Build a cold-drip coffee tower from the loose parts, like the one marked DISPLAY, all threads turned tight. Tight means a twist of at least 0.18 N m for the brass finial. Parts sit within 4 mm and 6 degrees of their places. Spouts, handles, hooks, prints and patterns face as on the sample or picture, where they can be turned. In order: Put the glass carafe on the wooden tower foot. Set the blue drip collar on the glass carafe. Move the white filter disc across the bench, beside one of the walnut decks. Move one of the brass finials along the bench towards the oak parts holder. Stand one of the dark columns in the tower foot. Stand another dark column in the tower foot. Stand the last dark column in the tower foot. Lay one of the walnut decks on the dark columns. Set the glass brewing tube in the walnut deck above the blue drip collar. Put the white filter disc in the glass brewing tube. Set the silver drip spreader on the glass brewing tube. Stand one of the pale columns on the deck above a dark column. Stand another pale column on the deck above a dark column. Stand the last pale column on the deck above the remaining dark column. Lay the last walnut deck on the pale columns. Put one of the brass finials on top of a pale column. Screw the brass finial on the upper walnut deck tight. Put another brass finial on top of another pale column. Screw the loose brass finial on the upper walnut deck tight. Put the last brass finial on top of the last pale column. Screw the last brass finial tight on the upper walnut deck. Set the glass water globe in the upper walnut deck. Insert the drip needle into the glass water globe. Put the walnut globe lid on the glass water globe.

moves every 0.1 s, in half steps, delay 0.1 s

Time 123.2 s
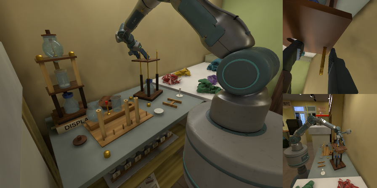C524 R493542512530573562416489554071e529458403

R504556499
R504556499
R501556498
R501558498
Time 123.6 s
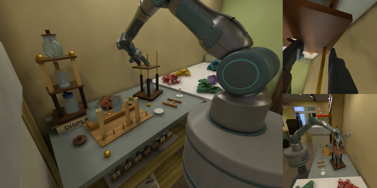C524 R493553512530573562416489554071e527462406

R501554498
R503544497
R503530497
R503520497
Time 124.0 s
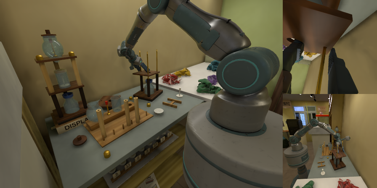C524 R493566512530573562416489553071e525467409

R504514499
R502508500
hold
hold
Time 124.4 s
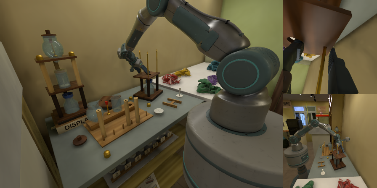C524 R493569512531573562416490553071e524469410

hold
R503498497500500502510
R503498497500500502509
hold
hold
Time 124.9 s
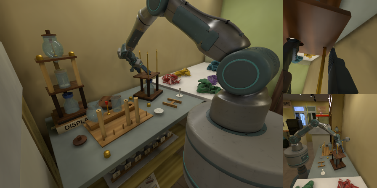C524 R493570512530573562416489553081e524469410

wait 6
R502496500
hold
hold
hold
R500488500
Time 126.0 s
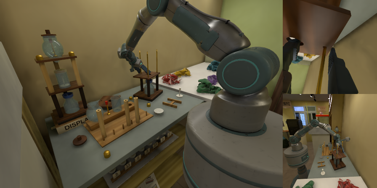C524 R493569512530573562416489553080e524469410

R498476500
R498456500
R500448498501496498500
R493460489508478490500
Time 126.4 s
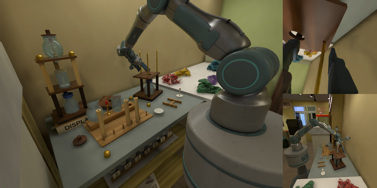C524 R492565512530573562416489553080e524468409

R486482477514460480500
R473494459515446476500
R463500443514438474500
R460504430511434477500
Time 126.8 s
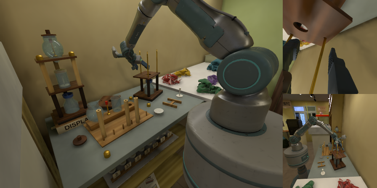C524 R488560506518563576403499523080e526460402

R457508424507434480500
R458510420502436481500
R457516416499436480493
R454518404495432479500
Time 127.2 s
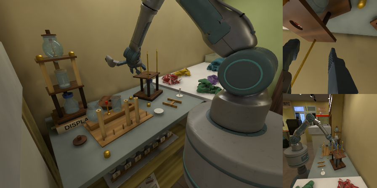C524 R479562492492559581403513481080e529452394

R451524393488428476500
R452526380477428475500
R454528371466432471500
R460526372458436471500
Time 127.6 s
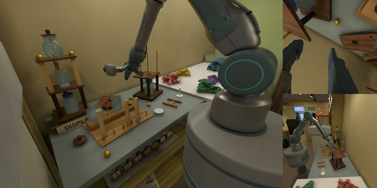C524 R468568465463572559433524430073e532446388

R461522374452436473500
R467518374452434471500
R471514375457432469500
R479514382466432463500
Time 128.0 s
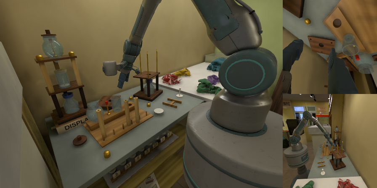C524 R460574438464592514478506403073e533444385

R485516397477434456500
R494512425489442455500
R499508453495456462500
R503502477498472476500
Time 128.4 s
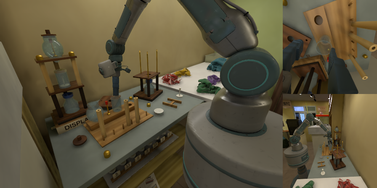C524 R458577419494599491521492403073e523450383

R502500491501484485500
R501498498
hold
R502498500500500500500
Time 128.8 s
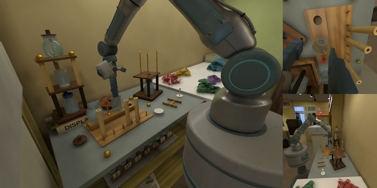C524 R458578417504599490530490405073e518453383

hold
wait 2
R503514495
R505532495
R505544495500498500500
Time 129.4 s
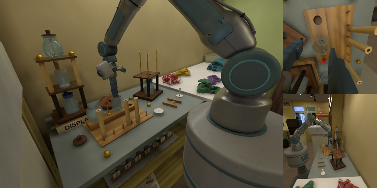C524 R458579417504599490530490405073e517454383

R505544495
R503534495
R503522497500500502495
R500508502
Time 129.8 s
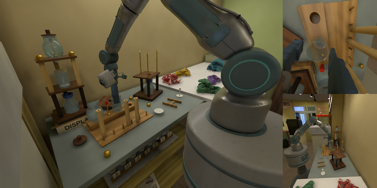C524 R459588416505599490531489406073e514458385

R501500504
hold
hold
R502498500500500500481
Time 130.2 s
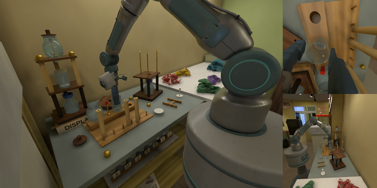C524 R459590417504599490531490406068e513459386

hold
hold
hold
hold
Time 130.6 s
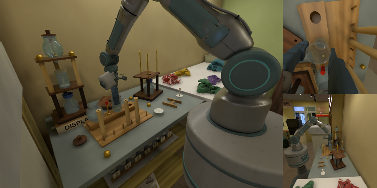C524 R459590417504599490531489406060e513459386

hold
R501478498
R503458497
R504444499500502500500
R505444505500504500500
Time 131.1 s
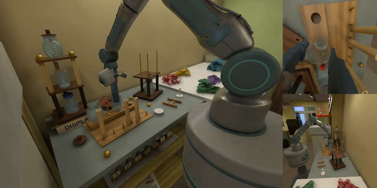C524 R459585417504599490531489406060e515457385

R512444522500512500500
R525442541498520499500
R542434570498526499500
R554428592500530500500
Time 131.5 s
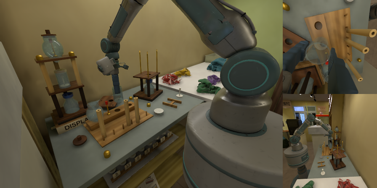C524 R462573423504599488521488403060e520452384

R560426601502530500500
R562428602502530500500
R563430604504530499500
R565430606504532501500
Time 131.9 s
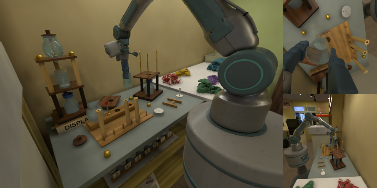C524 R474558445501599488498488401060e531449391

R567434605506532501500
R571442606506532501500
R576460607504534499500
R579476604502534500500
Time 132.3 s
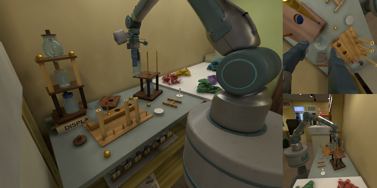C524 R486547465498600491477490403060e539449398

R574492591502532500500
R563500571502530500500
R544504547500526500500
R528502528498520500500
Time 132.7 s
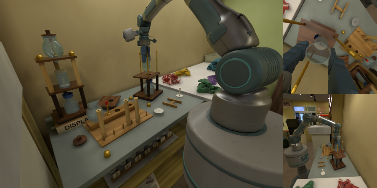C524 R501545485496600491454490412060e545454408

R513502511
hold
R501496496502500500500
hold
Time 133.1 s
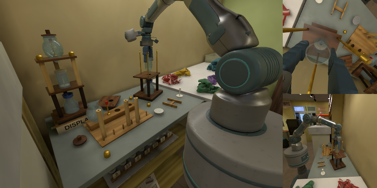C524 R505545489495599490447489416060e546456411

hold
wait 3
R500498498
hold
hold
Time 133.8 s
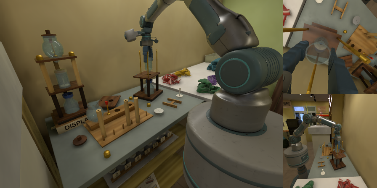C524 R505545489495599491447490416060e546456410

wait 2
R501500498
R501502498
R501504498
R501504498
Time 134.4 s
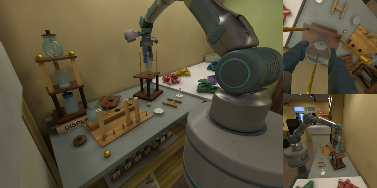C524 R505546489495599491447490416060e546456411

R501506498
R500506500
R500506500498500499500
R501506498
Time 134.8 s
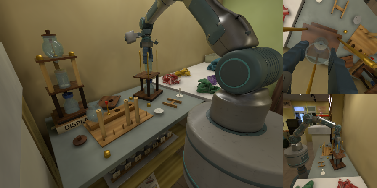C524 R505548489495599491447490416060e546457411

R501508498500500500500
R501508498
R503508497
R501508498
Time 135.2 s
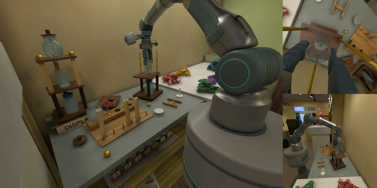C524 R504550489496599490447489416060e545458412

R502506500
R501508498
R501508498
R501508498
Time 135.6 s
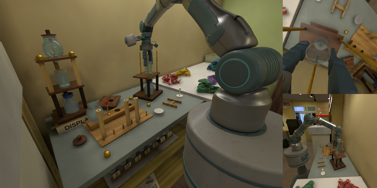C524 R505552489496599490447489416060e545458412

R501508498
R501508498
hold
hold
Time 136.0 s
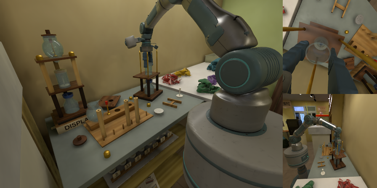C524 R505555489496599490447489416060e545459413

hold
R501498498500500500511
hold
hold
hold
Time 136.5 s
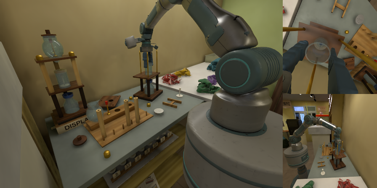C524 R505555488496599490447489416069e545459413

hold
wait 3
R499488496
R499476496
R502454500
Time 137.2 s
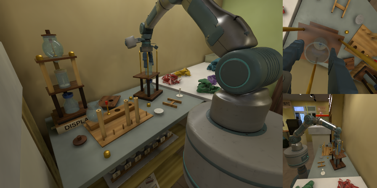C524 R504555488496599490447489416071e545459413

R507434502504498499500
R515414511521488493500
R524404515535478485500
R536410512537480483500
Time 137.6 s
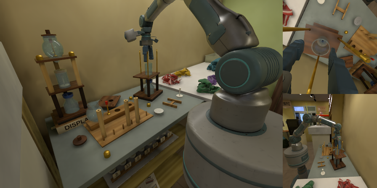C524 R506542490498600496449495414071e546454408

R550432504531488484500
R567464496519502487500
R579490485508512492460
R587526478500518498460
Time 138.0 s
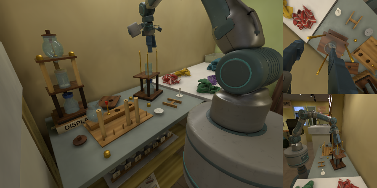C524 R516528491509598519458520412071e551443396

R589556476492522502460
R588582480489524505461
R584596483487524507500
R583602484485524508500
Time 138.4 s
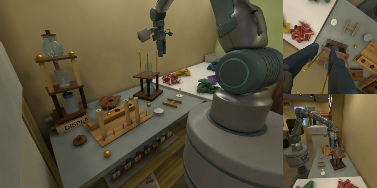C524 R534539487510599513445517418031e558441395

R581604484487524507500
R579606485490524509500
R577606485492526508500
R569602487494524508500
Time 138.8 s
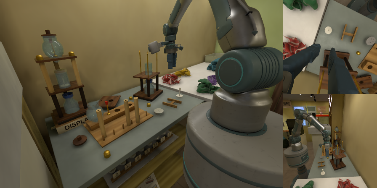C524 R551562484505600502430506428029e564446403

R559596488496522507500
R543582489498520507500
R529564491499516506500
R515542492499510504500
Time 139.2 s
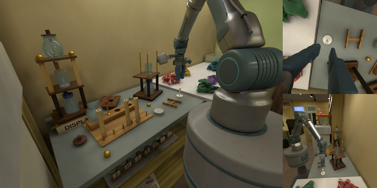C524 R563581482500600498420499440029e570453413

R505522497
R500508498500502500500
hold
R500496498
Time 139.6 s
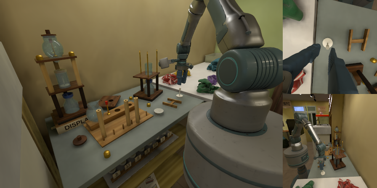C524 R566590481497600497416496445029e572456417

hold
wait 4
R497496497
hold
hold
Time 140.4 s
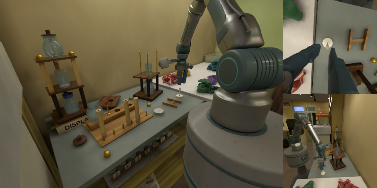C524 R566589481497600497416496446029e572456417

hold
R497516497
R497534497502500500500
R497546497
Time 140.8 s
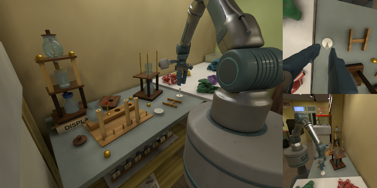C524 R565592481497600497416496446029e572456417

R497544497
R497534497
R499520496500500502492
R502508500
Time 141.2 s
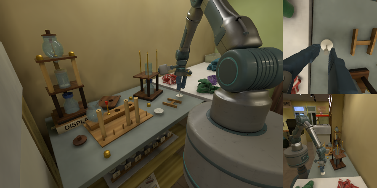C524 R565600481497600497416496445029e571461422

R504502501
hold
hold
R500496498500500500485
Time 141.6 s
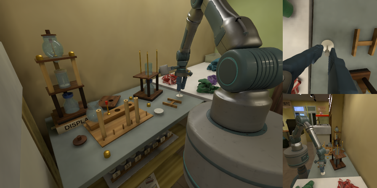C524 R566601481497600497416496445021e572462423

hold
hold
hold
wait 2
R500478498
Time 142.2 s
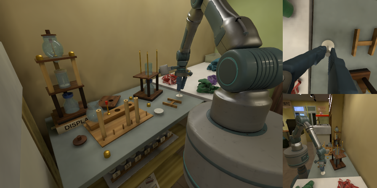C524 R566601481496600497416496445012e572462423

R498454499
R487428499500492498500
R476412502498484499500
R458394506498480500500
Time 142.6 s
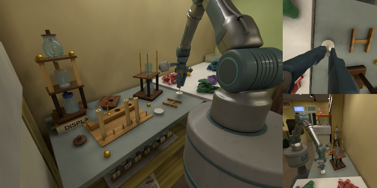C524 R565595481497600497417496445012e571458418

R442382508498478500500
R432376508498478500500
R428378509499478502500
R427382512499480502500
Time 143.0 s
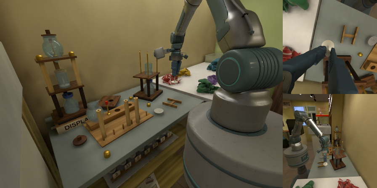C524 R554569484497600496427495432012e567449409

R425384512500482502500
R419388514502486501500
R414394517502490501500
R408412521504494501500
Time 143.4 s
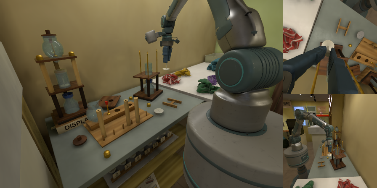C524 R538545487497600496437495423012e562445403

R406434521
R406464519
R412488520
R433502514500500500500
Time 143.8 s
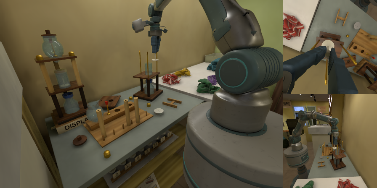C524 R518530491497600498439496421012e553449405

R459506508500500498500
R484504500
hold
R501496498
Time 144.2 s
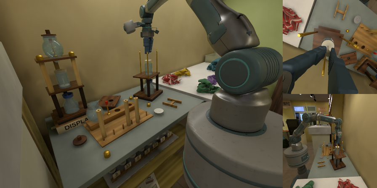C524 R508532494499600497439497421012e547454409

hold
hold
hold
hold
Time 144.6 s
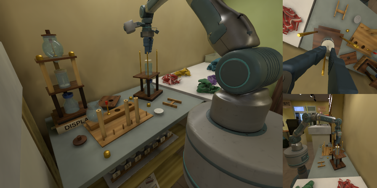C524 R508531494498600497439497421012e548454409

hold
hold
R504498499
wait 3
R504508499
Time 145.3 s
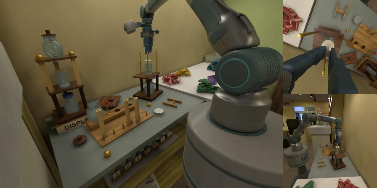C524 R508532494498600497439497421012e548454409

R504516499
R504520499
R503520497
R501524498500500502500
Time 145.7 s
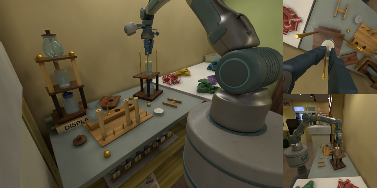C524 R508535494498600497439497421012e548455410

R501528498
R501536498
R501542498
R501542498
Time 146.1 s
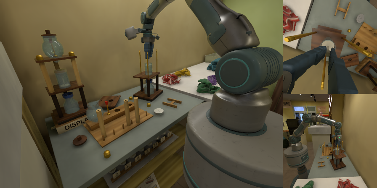C524 R508540494498600497439496421012e547455410

R501534498500500500500
R501524498
R501516498
hold
